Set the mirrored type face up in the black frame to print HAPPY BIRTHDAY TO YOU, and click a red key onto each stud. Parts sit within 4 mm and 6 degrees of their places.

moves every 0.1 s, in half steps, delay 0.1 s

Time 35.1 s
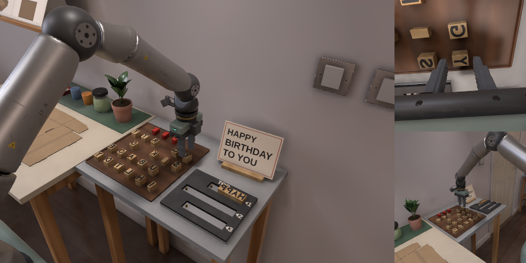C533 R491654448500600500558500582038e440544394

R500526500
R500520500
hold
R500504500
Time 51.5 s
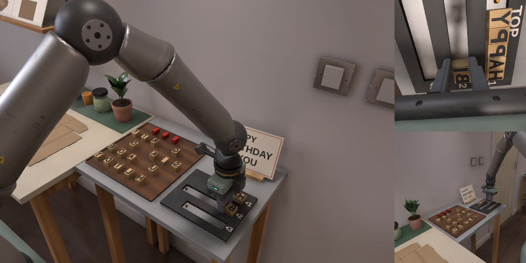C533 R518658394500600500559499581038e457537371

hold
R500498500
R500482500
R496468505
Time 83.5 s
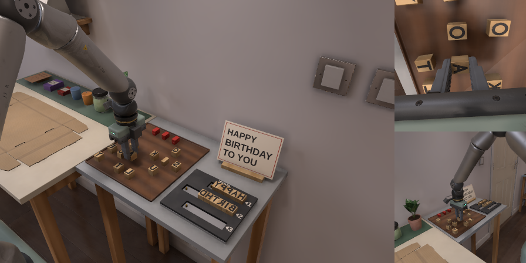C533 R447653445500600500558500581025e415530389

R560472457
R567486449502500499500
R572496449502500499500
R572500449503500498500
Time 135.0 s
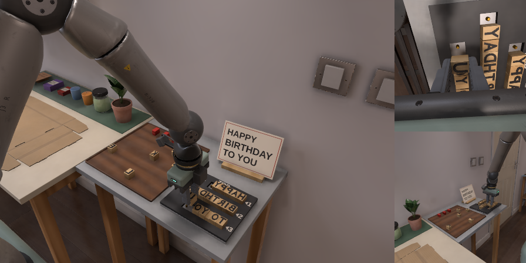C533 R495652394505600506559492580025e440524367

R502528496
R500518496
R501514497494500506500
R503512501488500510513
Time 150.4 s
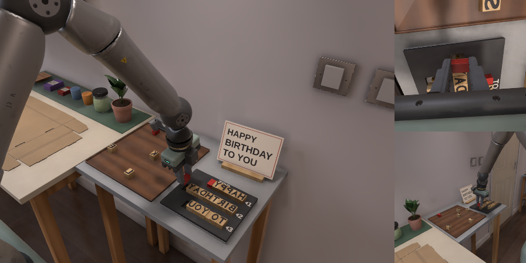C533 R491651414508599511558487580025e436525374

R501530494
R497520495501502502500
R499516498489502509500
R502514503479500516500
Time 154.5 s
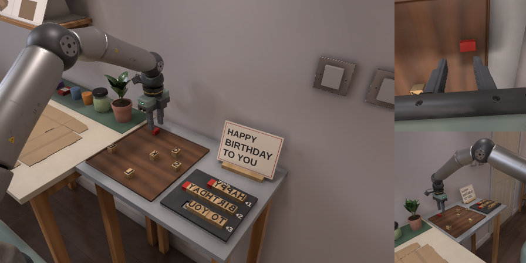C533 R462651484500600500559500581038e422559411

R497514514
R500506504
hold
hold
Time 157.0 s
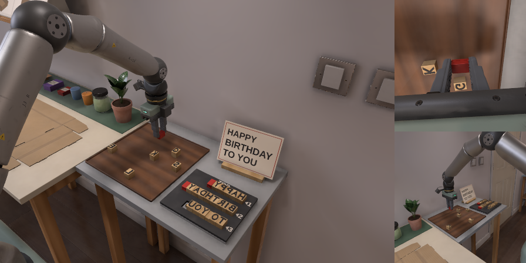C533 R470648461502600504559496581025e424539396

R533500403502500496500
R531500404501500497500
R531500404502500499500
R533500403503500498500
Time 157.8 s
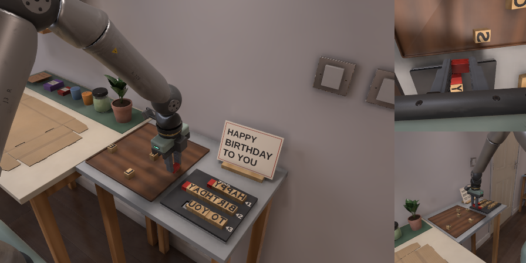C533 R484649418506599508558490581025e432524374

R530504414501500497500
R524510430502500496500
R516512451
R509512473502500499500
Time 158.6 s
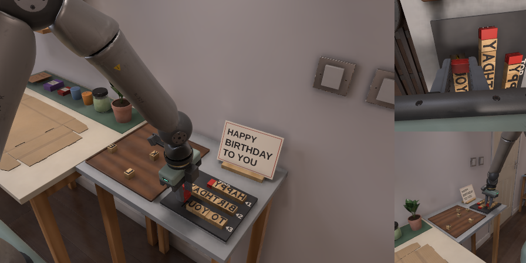C533 R491651397508599511558486580025e437521365

hold
R502514499
R503528498
R500528496
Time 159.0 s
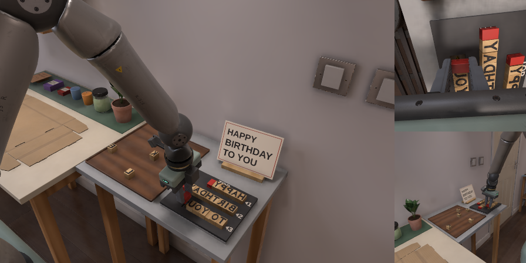C533 R491655397508599511558487580025e440523366

R497520495498500501500
R499516498489500509500
R502516503479500516500
R501518502483500511500
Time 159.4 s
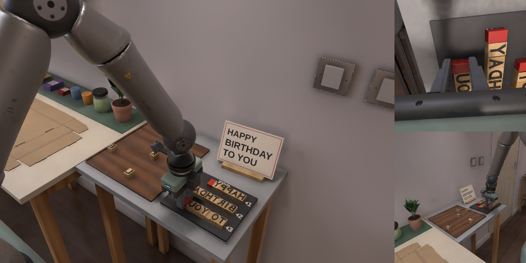C533 R491658397502600503559497581025e441527372

R501518502
R500520500500500500500
hold
R500510500
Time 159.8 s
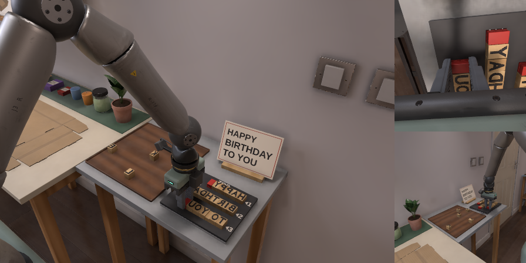C533 R491658397500600500559500581025e441528374

R500498500
R500496500
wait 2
R500500500
hold
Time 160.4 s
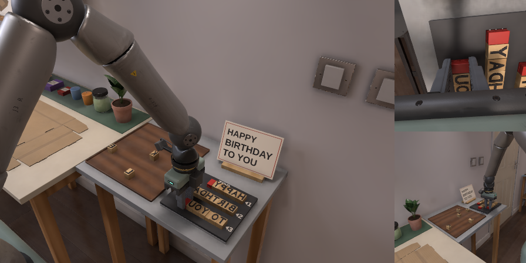C533 R491658397500600500559500581025e441528374

hold
hold
R500500500500500500513
hold
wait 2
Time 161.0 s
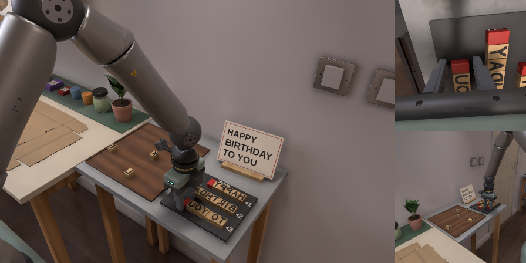C533 R491658397500600500559500581038e441528374

R500492500
R500472500
R499452503500500500540
R502436506500500500540
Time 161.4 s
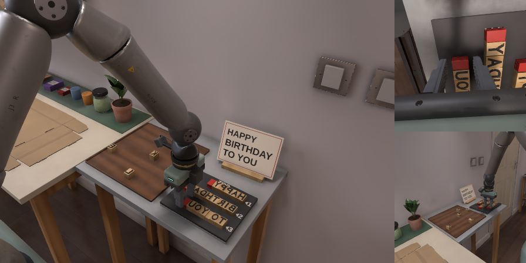C533 R491652397500600500559500581046e438525372

R503428512500500500540
R505426518500500500534
R506428525
R509432532
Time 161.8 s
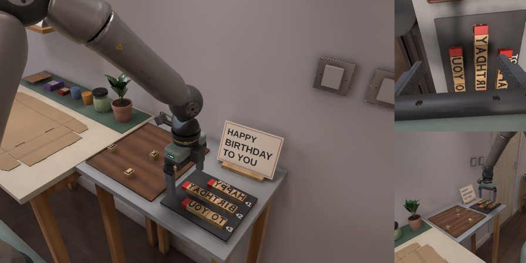C533 R492636401500600500559500581110e431520367

R510442534
R508456535
R507470526
R504486514
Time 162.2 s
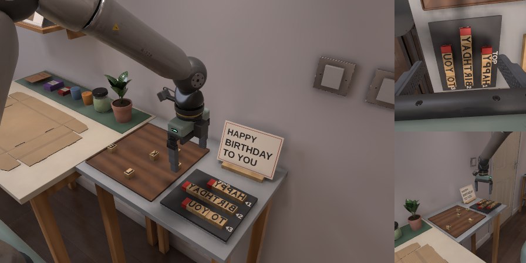C533 R494626408500600500559500581110e429519367

hold
hold
hold
hold
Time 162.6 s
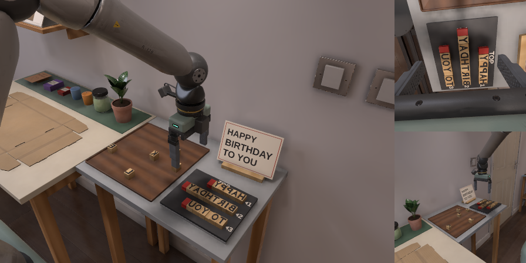C533 R494625409500600500559500581110e429519367

hold
hold
hold
hold
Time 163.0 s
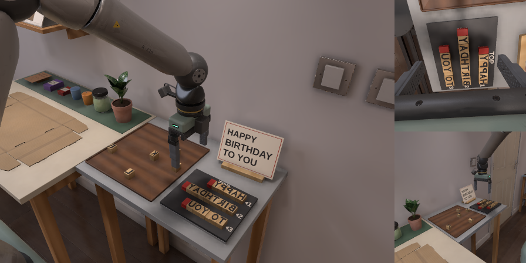C533 R494625409500600500559500581110e429519367

done
